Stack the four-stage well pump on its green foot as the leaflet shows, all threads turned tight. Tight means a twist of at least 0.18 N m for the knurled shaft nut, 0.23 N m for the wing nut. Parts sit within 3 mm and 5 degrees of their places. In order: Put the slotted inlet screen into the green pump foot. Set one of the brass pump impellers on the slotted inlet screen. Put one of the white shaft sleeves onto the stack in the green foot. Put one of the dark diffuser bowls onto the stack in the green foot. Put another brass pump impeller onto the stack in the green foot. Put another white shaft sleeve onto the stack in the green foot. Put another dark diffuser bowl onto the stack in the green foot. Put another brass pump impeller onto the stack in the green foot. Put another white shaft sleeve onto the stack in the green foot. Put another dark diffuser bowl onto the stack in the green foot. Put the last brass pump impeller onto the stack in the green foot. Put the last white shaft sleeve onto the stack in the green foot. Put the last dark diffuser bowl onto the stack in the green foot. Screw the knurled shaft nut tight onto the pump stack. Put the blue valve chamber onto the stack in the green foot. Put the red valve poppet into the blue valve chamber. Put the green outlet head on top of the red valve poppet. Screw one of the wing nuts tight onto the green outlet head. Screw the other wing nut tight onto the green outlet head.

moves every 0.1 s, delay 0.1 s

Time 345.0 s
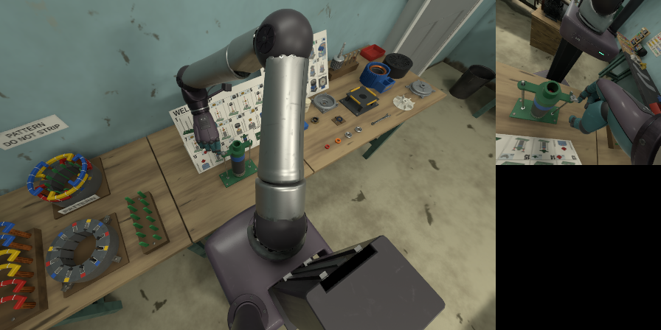C560 R473652356508600502527500404018t515525624i514572626m506543574r490540566l479539559e517552339 E469560

R513500507i501493499
R516500503i501494499
R517500499i501495499
R517499495
R514500491
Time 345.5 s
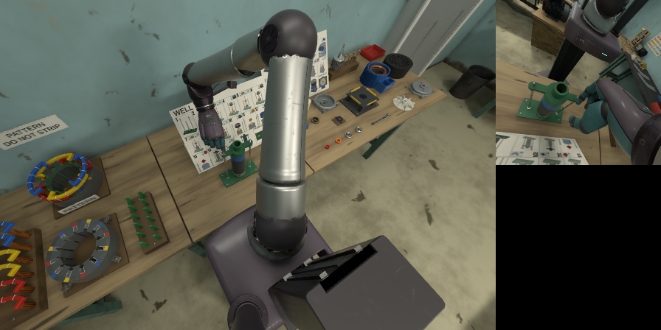C560 R478652359508600502527500404015t515525624i515566625m506543574r490540566l479539559e519552339 E469560

R510500487i500503501
R504500486i500505502
R499500486i500507502
R494500487i499508502
R490500489i499509501
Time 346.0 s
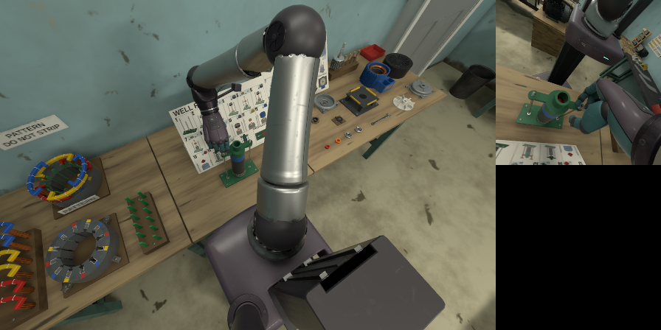C560 R480652355508600502527500404013t515525624i516563625m506543574r490540566l479539559e521549336 E469560

R486500493i498509501
R484501497i498509501
R485501503
R488500507
R492500510i499498499
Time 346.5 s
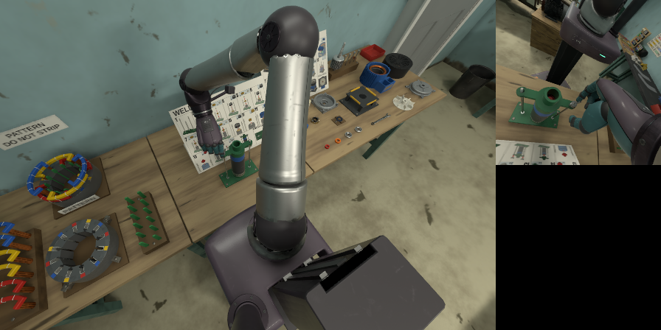C560 R475653353508600502527500404019t515525624i515575626m506543574r490540566l479539559e518550337 E469560

R497500511i499495499
R503500512i500493499
R507499511i500492499
R512499508i501491499
R515500505i501490499
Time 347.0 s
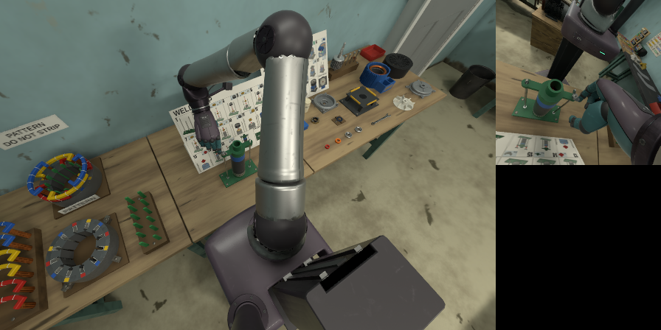C560 R474653358508600502527500404020t515525624i514576626m506543574r490540566l479539559e517552339 E469560

R519500501i501491499
R520500497i501494499
R515500492i501497500
R511500488
R505500486i500504501
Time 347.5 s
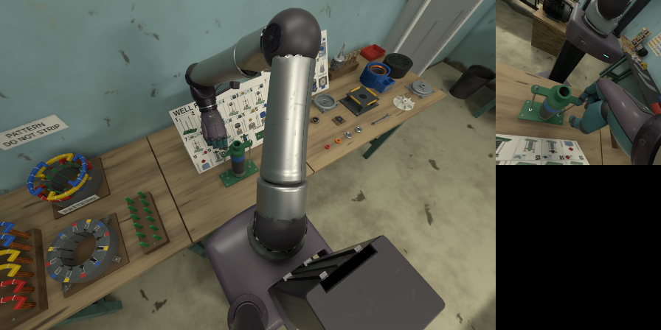C560 R480653358508600502526500404013t515525624i515563624m506543574r490540566l479539559e520551338 E469560

R501500485i499506501
R495500487i499508501
R491500489i499509501
R487500492i499509501
R485501495i498509502
